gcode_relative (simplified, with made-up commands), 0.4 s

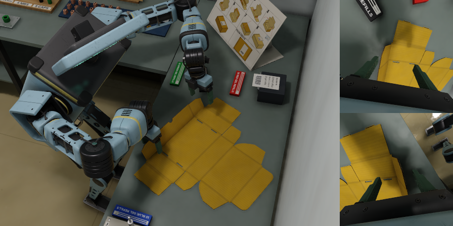R 405 -84 851, 17 -6 -98, -93 32 -18, 80. L 512 186 905, 19 -8 -98, 93 -31 20, 90. Base. Camera 890 -834 2229, -28 54 -80, 91 41 -4

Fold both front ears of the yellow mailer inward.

T1 G91 G1 X-13.4 Y-28.2 Z-1.1 A-0.3 B-1.1 C0.1 S80.0
T2 G91 G1 X-7.6 Y12.1 Z-51.5 A0.6 B-0.3 C0.2 S90.0
